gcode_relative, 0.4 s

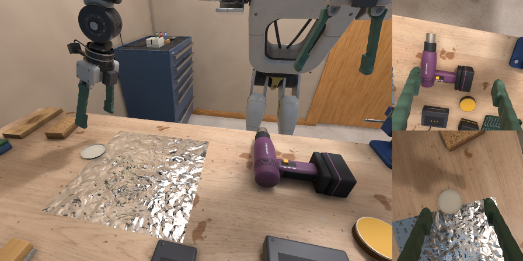R 649 -609 117, 6 -34 -94, -99 10 -10, 93. L 566 -12 262, 0 0 -100, 0 100 0, 124. Camera 1065 -214 391, -81 -19 -56, -22 98 -1

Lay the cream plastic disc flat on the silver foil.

T1 G91 G1 X21.4 Y-3.1 Z1.3 A-3.2 B5.7 C4.2 S93.2
T2 G91 G1 X0.0 Y-0.3 Z0.0
